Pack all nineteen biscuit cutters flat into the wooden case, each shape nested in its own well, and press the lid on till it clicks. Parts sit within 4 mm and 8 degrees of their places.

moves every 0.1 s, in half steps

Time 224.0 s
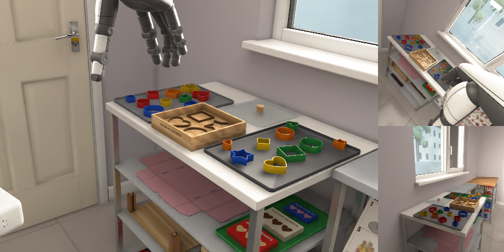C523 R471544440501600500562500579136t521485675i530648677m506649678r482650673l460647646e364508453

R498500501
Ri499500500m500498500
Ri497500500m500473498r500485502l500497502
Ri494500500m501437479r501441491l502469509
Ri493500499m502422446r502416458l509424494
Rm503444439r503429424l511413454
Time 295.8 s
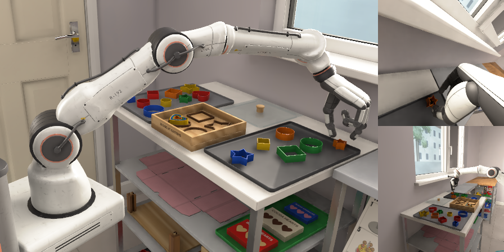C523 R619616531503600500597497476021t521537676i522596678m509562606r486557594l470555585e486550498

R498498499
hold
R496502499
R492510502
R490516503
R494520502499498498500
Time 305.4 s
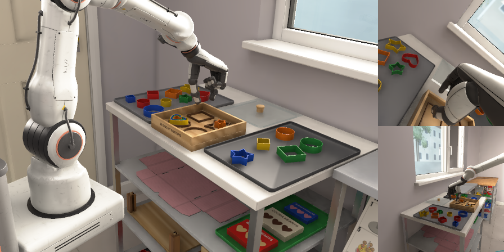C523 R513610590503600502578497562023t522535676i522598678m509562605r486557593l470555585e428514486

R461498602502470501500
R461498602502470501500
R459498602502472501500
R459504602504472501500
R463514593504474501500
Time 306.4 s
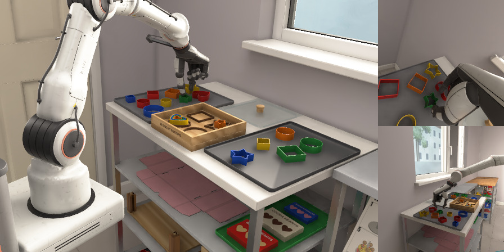C523 R498615629501600502550498586023t522535676i522598678m509562605r486557593l470555585e438523509

R501498498
hold
R499504498
R499514496502498499500
R498522494504498499500
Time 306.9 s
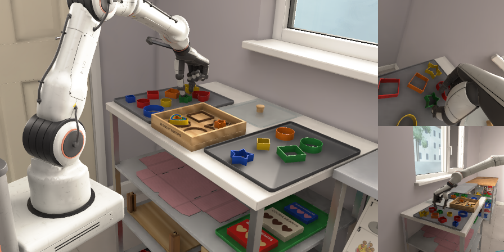C523 R498618629501600503550497587023t522535676i522598678m509562605r486557593l470555585e438523509

R499524496
R499518498
R499514498
R499508498
hold
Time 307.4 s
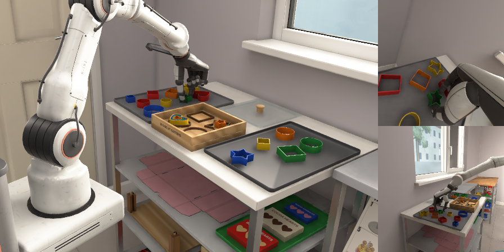C523 R498622629501600504550496587023t522535676i522598678m509562605r486557593l470555585e438523510

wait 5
R501496496
hold
hold
hold
R499500498t500504500i500495500
hold
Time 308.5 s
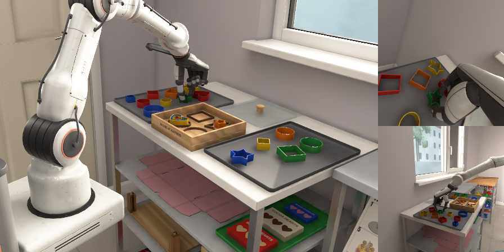C523 R498622629501600504550496587022t522536676i522597678m509562605r486557593l470555585e438523510

R499500498t500504500i500494500
Rt500503500i500495500
Rt500503500
R499498498t500501500i500497499
Rt500505499i500493498m500500497r500501497l500500497
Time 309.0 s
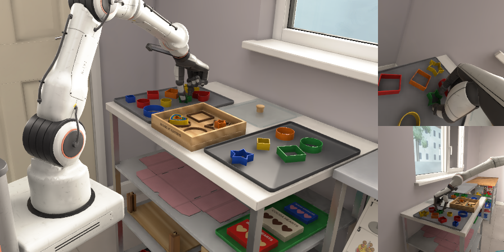C523 R498622629501600504550496587014t522541677i522591679m509562605r486557593l470555585e438523510

Rt500506499i500492498m500500495r500500496l501500496
Ri500494499r500500496l501501496
R499496498t500507499m500500495r500500496l501501496
R499482498t500507498m500500496r500500496l501501496
R499466498t500505499m500500496r500501496
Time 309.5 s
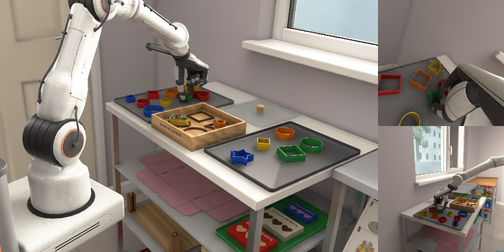C523 R498621629501600504550496587013t521542677i522589678m509562598r486557587l470557579e438523510

R501450498t500503499i500497499m500500496r499501496l500501497
R503444495i500498499r499502498
R507452480500506500500t500502500m500499500r499501500l500500501
R514466461500510500500t500503499m500500502r500500502
R524482436498516501500t501506499i501495499
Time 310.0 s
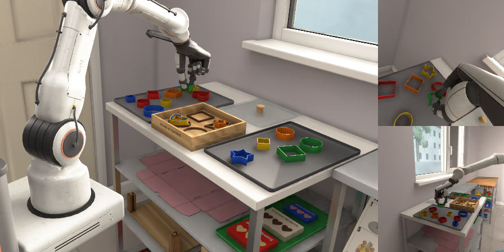C523 R499609625502600504553495585014t521541677i522589678m509562596r486558585l470557577e436520504

R533492413498524501500t501507499i501494499m500501498r500501499l500500499
R538498401500526500500m500501496r500501497l500501497
R539498397500528500500i501492498r500501496
R540498394498528501500t500505499i500494499m500500497r500501497l501501498
R542500392496528501500t500504499i500496499m499500500r500501499l501500500
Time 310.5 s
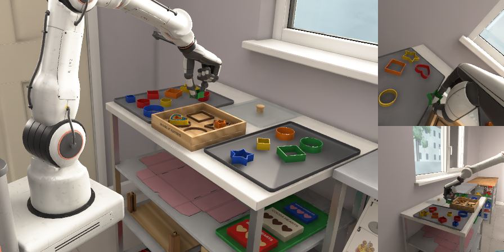C523 R510608599502600505572495569013t521542677i522589678m509563592r486559582l469558575e430515489

R540500394496530501500t500503499i500497499m500499502r500500502l501500502
R540498392498530499500t500502499i500498499m500499504r500499503l501499503
R540498394498528499500m500499505r500499504l500499504
R541500396496528501500m500500505r500499504l500499503
R538500401496528501500t500506499i501494499m500500503r499500502
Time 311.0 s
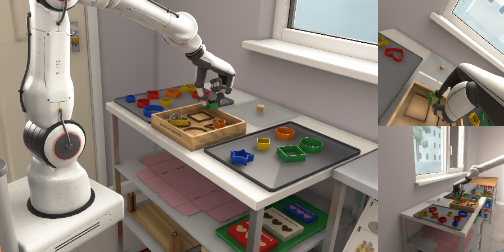C523 R521608570502600505588496547013t521541676i522590678m509562597r486559587l469557579e423513478

R534500410496524499500t500507499i501493499m500501498r499501498l501500498
R525508431496518499500m500500496r500501496l501501497
R517516454496512499500i501493498m500500496r500501496l501501497
R508514477t501504499i501495499m500501497r500501497l500501498
R502504493498502499500i500496499m500501499r500500499
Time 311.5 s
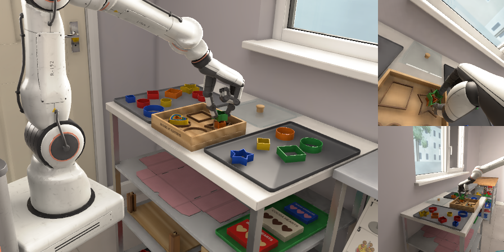C523 R527611554503600503594496533013t521542677i522589678m510562594r486560583l470558576e420513475

Rt501503499i500498499m499500502r500499502l500499501
Rt500502499i500498499m499499504r500499504l501499503
Rm500499505r500499504l501499504
Rt500503499i500496499m500500504r500499504l501499503
R500500500t501507499i501493499m500500501r499500500l501500500
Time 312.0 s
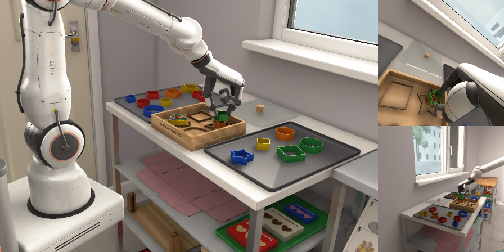C523 R527611554503600502594496533013t521541676i522590678m509562598r486558588l470557579e420513475

Rm500501497r500501497l500501497
Ri501492499m500500496
Rt500506499i500493498m500500496r500501496l500501497
Rt500504499i500495499m500501497
Rt500503499i500497499m500501499r500500499l501500500
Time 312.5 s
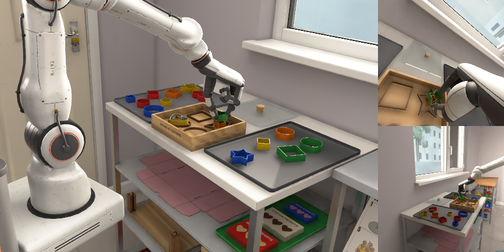C523 R527611554503600502594496533013t521541677i522589678m509562594r486559584l469558576e420513475

R502500499t500502499i500498499m500500502r500500502l501499502
R504504499502502499500i500498499m500499505r500499504l501499503
R502510499t500502500i500499500m500499505r500499504l500499504
R499516498502502499500t500504499i500497499m499500504r500499504
R499516498t500507499i501493499m499500500r499500500l501500500
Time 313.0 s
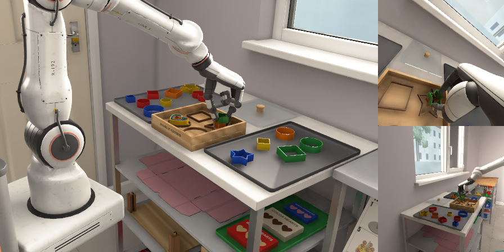C523 R528613554503600503595496532013t521541676i521590678m509562599r486558588l469557580e421513476

R499514498t500506499i501493498m500501497r500501497l501501497
R498510501499498498500t500505499i501494499
R494504502499496498500t500504499i500496499
R492500500500496500500t500503499i500497499
Ri500498499m500499502r499500501l500499502
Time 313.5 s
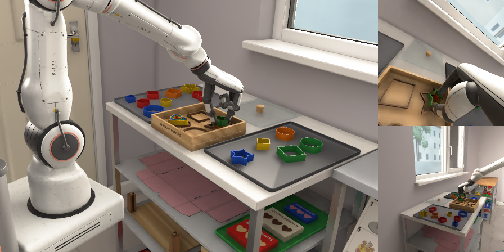C523 R527616554504600503594495533013t521542676i522589678m509563596r486559585l470558577e421513476

Rt500502500m500499503r499499503
R502498499m499499503l500499503
R502504499t501506499i501494499m499500501r500500501l501500501
R501514498m500501497r500501498l501501498
R499514498r500501496l501501497
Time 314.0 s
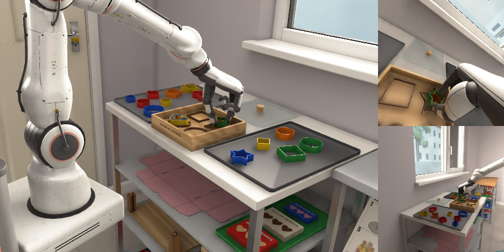C523 R527616554504600503594495534013t521541677i522589678m509562599r486558588l469557579e422513477

Rt500504499i500496499m500501497r500501497
Rt500503499i500497499m500500499r500500499
R499500498m500499501r500500501l501500501
Rt500502500i500498500m500499503r500499503l501499502
Rt500501500i500499500m500500501r500500501l500500501
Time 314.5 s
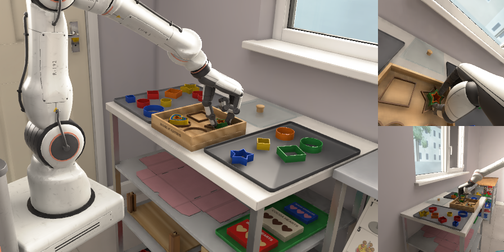C523 R527618554504600503594495534014t521541677i522590679m509562597r486558587l470557578e422513477

R500500500t500501500i500499500m500501499r500500499l500500499
Rt500499500i500500499
Rt500498500i500501500
Rt500497500i500503500
Rt500497500
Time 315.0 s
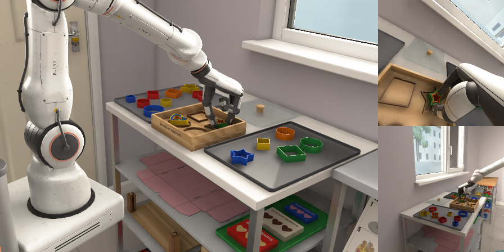C523 R527618554504600503594495534017t521539677i522592678m510563596r486558585l469557577e422513477

R499496498t500490500i499509500m500500503r500500503l500500502
R499486498t500492500i499509500m500498505r500498504
R499472498t501495500m499499507r500498504l500500502
R499462498m499499505r500499504l500500502
R502464491t500501500l500500502
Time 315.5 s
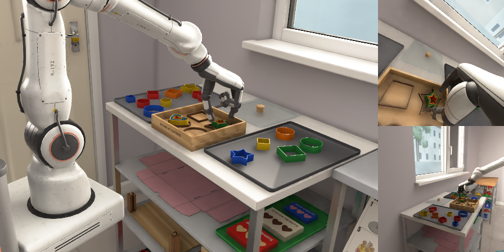C523 R527612554504600503594495534029t522531677i521601678m509561603r486556590l469557580e421513475

R506476478500502500500m500500503r500500503l500500502
R511490456r500500503l501500502
R515498432r500501502l501500502
R519498416499500502500
R521498409l500499502
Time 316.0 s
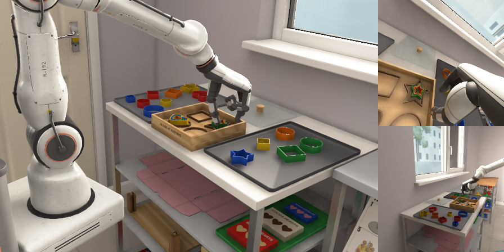C523 R531610537503600503594496533028t521532677i521602679m509561605r486557593l470557583e416513472

R521498409498502501500
R521500408
R520506412498502501500l501499501
R521516416496502501500
R518524429
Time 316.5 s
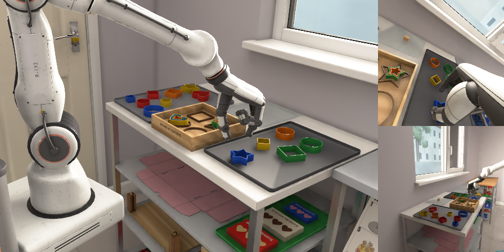C523 R537612514502600502595497532028t521532677i521602679m509561605r486557594l470555585e412513472

R511528449
R505520472498500501500
R501508489
hold
hold
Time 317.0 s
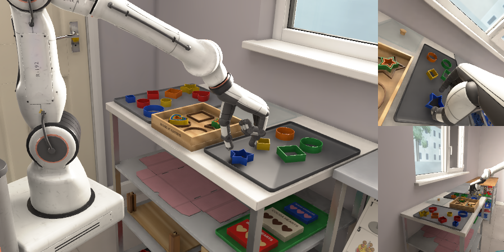C523 R538616509502600502595498532028t521532677i521602679m509561605r486557594l470555585e414513473

R500510500498500499500
R498520499
R498526501
R498524501
R498518501
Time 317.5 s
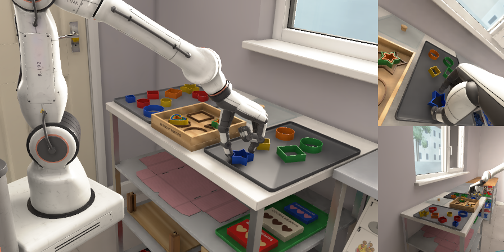C523 R538621508502600501595498532028t521532677i521602679m509561605r486557594l470555585e416513473

R500510500
hold
hold
hold
R498502499t500505500i500493500
hold
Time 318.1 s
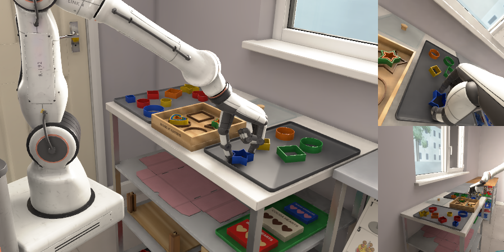C523 R538623508502600501595498532027t521533677i521601679m509561605r486557594l470555585e417513473

R500500500t500505500i500493500
Rt500501500i500496499
Rt501505499i501493498m500501498r500500498l500501498
Rt501507499i501492498m500499495r500500496l501500496
Rt500505499i500496499m500500495l501500496
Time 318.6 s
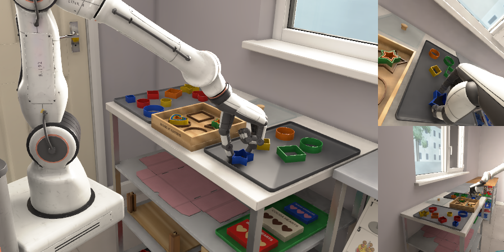C523 R538623508502600501595498532019t522537677i522593678m509562603r486557592l470556583e417513473

R500498500m500500495r500500496l501501496
R499484498m500500496r500500496l500501497
R499468498i500496499m500500496l500501497
R500450500t500505499i500495499m500501497r499501497l500501498
R499444504498498501500m500501497l500501498
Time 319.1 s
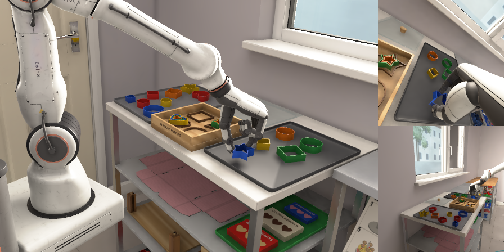C523 R538616508503600501595497532019t521538677i521593678m509562596r486557586l470557577e414513472

R494450518498492501500i501495499r499501498l500501498
R491462536500486500500t501506499i501494499m500501497r500501497
R484480558501478502500t501507499i501493499m500501497l500501498
R477494578501472502500m500501497r500501497l500501497
R475500592501466502500m500500497r500501497
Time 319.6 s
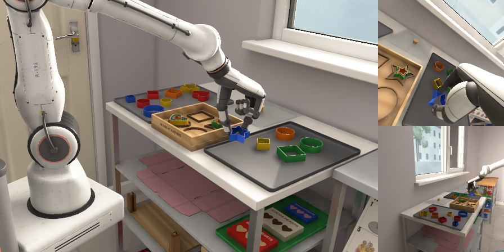C523 R534608521502600500588498547019t521538677i521593678m509563592r486559582l469559574e412513472

R472500598502464501500t500505499i500495499m500500499r500502498l501500499
R474500598504464501500t500503499i500497499m500500501r500501501l501499501
R474500598504464501500t500502499m500499504r500500503l501499503
R473500594504466501500i500498499m500499506r500499505l501498504
R477502583504470501500m499499506r500499504l501499504
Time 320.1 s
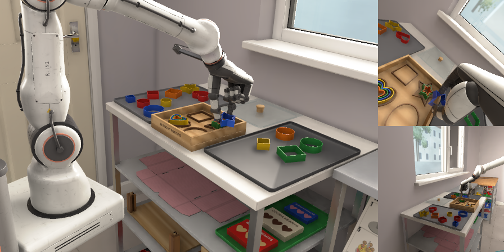C523 R527608547502600500568499574019t521537676i521593678m510562594r486559584l470558576e420513475

R482510563504476501500t500506499i501494499m499500503
R489516542504484501500t500507499i501492499m500501498r499501498l500501499
R494512518m500500496r499501496l500501497
Rm500500496
R499500498502500501500m500501496r500501496l500501497
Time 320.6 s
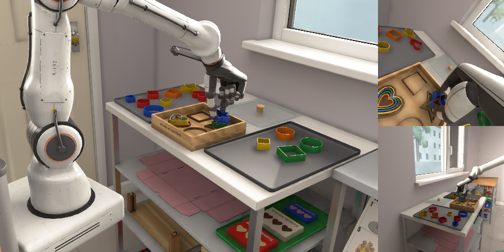C523 R524611558501600502558498582018t521538676i521593678m509562593r485559583l469558575e425513477

Rt500503499i500497499m500501499r500501499l501500499
Rm500500502r500500501l501500501
R500498500499500498500t500502500i500498500m500499505r500499504l501499503
R496498501495498491500t501503500m500499505r500499504l501499504
R492498502492498484500i501496499
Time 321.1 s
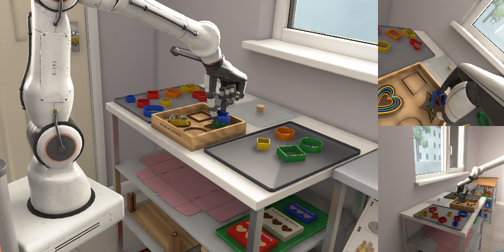C523 R524611558504600501557497582019t521538677i521594679m509562595r486559585l470558577e424513477

R492498502490498480500t501505499i501494498
R495498503491498482500t500505499i501494499
R497498503495498489500
hold
hold
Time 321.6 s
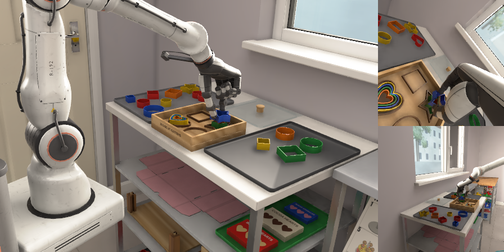C523 R524610558516599495555495583018t521538677i522593679m509562596r486559586l470557578e421513475

Rt500504499i500496499
Rt500503499i500497499m500500502r500499501
R498502499t500502500m500500503r500499502l500499502
R497506497499500498500m500500504r500499503
R497512497l500499502
R498516499l501500501
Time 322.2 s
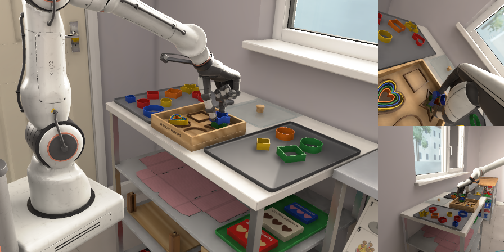C523 R524612558517598495555495583019t521537677i522593678m509561600r486558589l469556581e420513475

R500520500r500500501l501500501
R500520500502502499500m499500501
R498518499m499500502r500500501l500500501
R498514499500502500500i500498500r500500501
Rr500500502l500500501
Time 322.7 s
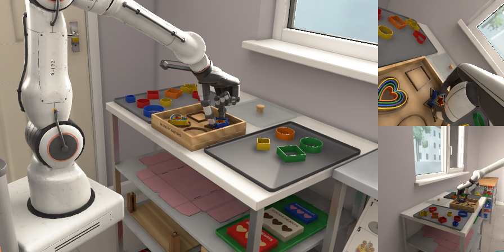C523 R524617558517598495557495582019t521537677i522594678m509561602r486558590l469556582e422513476

R500502500t500502500m500501501
Rl501500501
Rm500501501
Rm500500501
Rt500501500i500499500l499500500
R499500498t500499500i500501500m500500499
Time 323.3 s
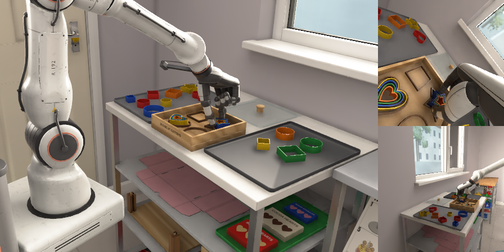C523 R524618558517598495557495582019t521537677i522594679m509561603r486558592l470556583e422513476

Ri500502500m500500499
Rt500498500i500502500
Rt500497500i500503500
Rt500495500i500506500m500500501l501500500
R500490500t500491499i499509499m500500502r500500501l501500501
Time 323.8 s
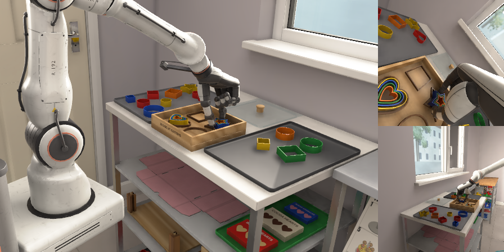C523 R524618558517598495557495582025t521534677i522598679m509562602r486558592l469556583e422513476

R500478500t500494499m500500503r500499502
R499466498l501500501
R498462501i500501500l501500501
R496472518
R491488536501498502500
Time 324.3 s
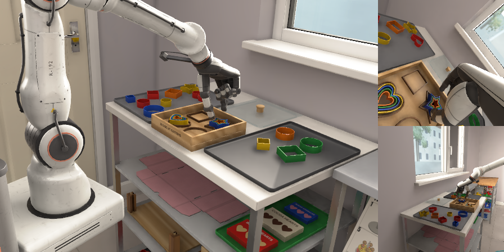C523 R523610560517598495557495582034t521528676i521605678m509562605r486557594l470556584e420513475

R485498562501496504500
R482498581501494504500
R479498592501494504500
R476498597503492503500
R475498600503492505500
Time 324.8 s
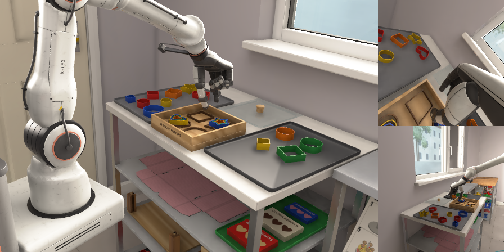C523 R518610582513599495552497585034t521528676i521605678m509562605r486557594l470556584e428514484

R475500600503494505500
R477498599503494503500
R476498597505492503500
R477498599505492505500
R477498599505494505500
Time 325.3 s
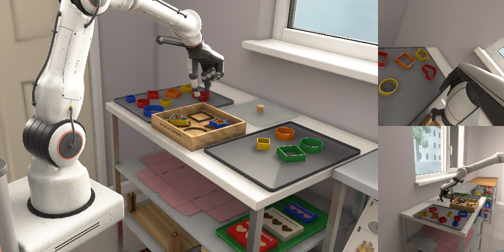C523 R511610609509600497547499588034t521528676i521605678m509562605r486557594l470556584e437518499

R477498601505494505500
R477498599505492505500
R477498599505492505500
R476498597505494505500
R475498600505494505500
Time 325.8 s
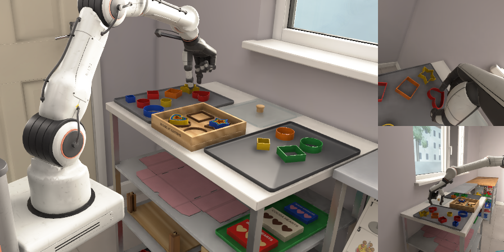C523 R505610637504600499541499591034t521528676i521605678m509562605r486557594l470556584e443528517

R477500599505492503500
R481506592505494503500
R483516583505494505500
R487522561
R491520537506498500500
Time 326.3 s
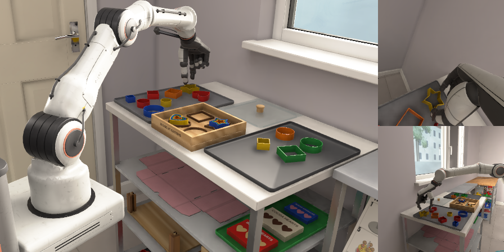C523 R499614661501600500536500593034t521528676i521605678m509562605r486557594l470556584e447545535

R496508518506498500500
hold
hold
hold
hold
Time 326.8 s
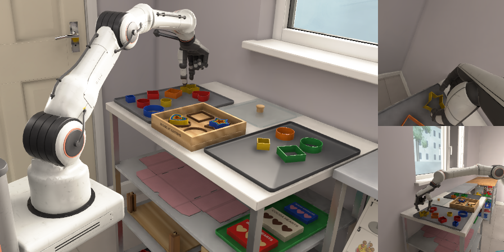C523 R498615664500600502535498593035t521528676i521605678m509562605r486557594l470556584e448546536

hold
hold
R501496496
hold
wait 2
R499510496
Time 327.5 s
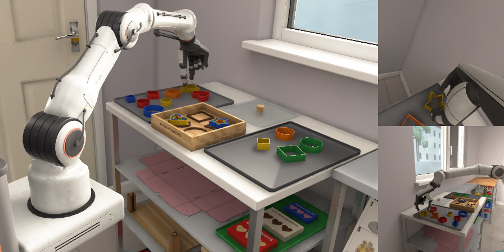C523 R499615664500600503535497593034t521528676i521605678m509562605r486557594l470556584e448546536

R497522497
R497526497500498500500
R499522498
R501516498500500500500
R499510498
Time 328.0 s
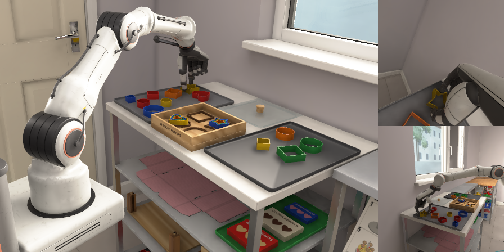C523 R498622664500600502535498594035t521528676i521605678m509562605r486557594l470556584e448546536

hold
hold
hold
R501498496t500505500i500495500
R501500496
Ri500495500
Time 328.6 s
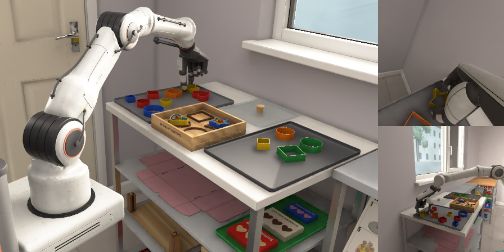C523 R498622664500600502535498594028t521532676i522601678m509562605r486557594l470556584e448546536

Rt501503500i500496500
R499498498t501500500i500498500
Rt500504500i500495499m500500498r500501498l500500498
Rt500502500i500498500m500500501r500501500l500499500
R501496498i500497500m500501500
R501482498t500505499i500493499m500500497r500500497l500500498
